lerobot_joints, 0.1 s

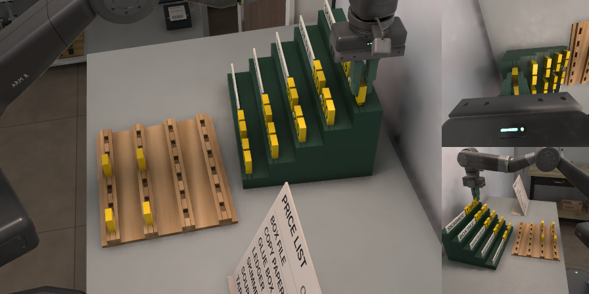R joints 21 70 15 0 95 98, 737 -334 213, 0 0 -100, -87 49 0, 11. Torso joints 527. Base. Camera 122 -880 901, 36 60 -72, 82 -57 -6
{"j1.pos": 21.3, "j2.pos": 69.6, "j3.pos": 15.0, "j4.pos": 0.1, "j5.pos": 95.3, "j6.pos": 98.0, "grip.pos": 10, "t1.pos": 527.3, "forward.pos": 0.0, "left.pos": 0.0, "turn_left.pos": 0.0}

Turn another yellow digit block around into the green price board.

{"j1.pos": 21.3, "j2.pos": 69.7, "j3.pos": 16.4, "j4.pos": 0.1, "j5.pos": 93.8, "j6.pos": 98.1, "grip.pos": 0, "t1.pos": 527.3, "forward.pos": 0.0, "left.pos": -0.2, "turn_left.pos": 0.0}
